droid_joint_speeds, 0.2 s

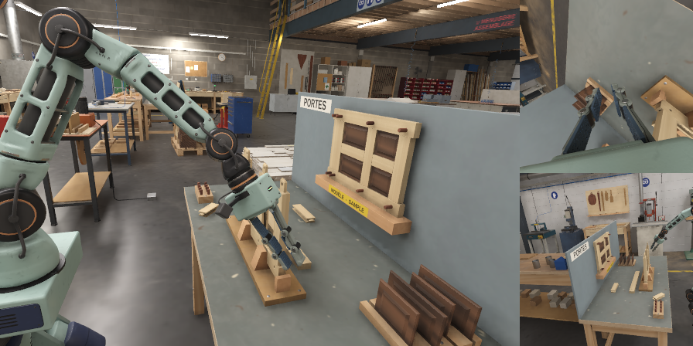R joints -26 21 -41 115 -8 17 -48, 575 -170 206, 47 -36 -81, -55 59 -59, 25. Torso joints 325. Base. Camera 327 -670 564, 31 90 -30, 95 -31 4

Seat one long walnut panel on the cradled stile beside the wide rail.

[0.00, -0.01, 0.00, 0.01, 0.00, 0.00, 0.00, 0.82, 0.000, 0.131, -0.060, 0.00]
